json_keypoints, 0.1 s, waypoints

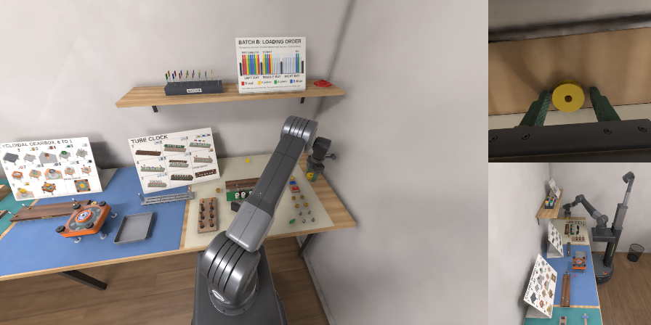R 532 -513 11, 0 1 -100, -100 1 0, 60. Base. Head -9 41. Camera -85 -15 723, 74 -11 -66, -15 -99 0
{"arm": {"points": [532.1, -514.1, 130.6, 571.7, -513.7, 10.6, 492.1, -513.2, 10.7]}, "base": [0.0, 0.0, 0.000], "head": [-0.149, 0.722]}

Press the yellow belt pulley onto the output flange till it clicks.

{"arm": {"points": [532.0, -513.9, 131.8, 551.6, -513.2, 11.7, 512.1, -513.6, 11.8]}, "base": [0.0, 0.3, 0.000], "head": [-0.145, 0.722]}
